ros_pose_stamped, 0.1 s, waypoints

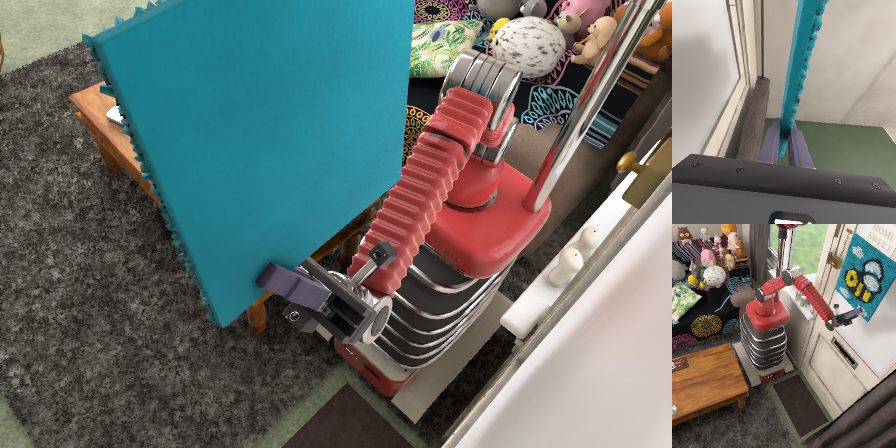R 788 139 1437, 52 -7 85, -1 -100 -8, 14. Camera 955 357 1871, -47 -38 -80, -70 71 7
pose: {position: {x: 0.7881, y: 0.1392, z: 1.4367}, orientation: {x: -0.269, y: 0.041, z: -0.962, w: 0.008}}
gripper: {position: 0.0138}

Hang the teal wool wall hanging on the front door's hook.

pose: {position: {x: 0.7576, y: 0.1782, z: 1.4830}, orientation: {x: -0.246, y: 0.069, z: -0.967, w: 0.017}}
gripper: {position: 0.0000}
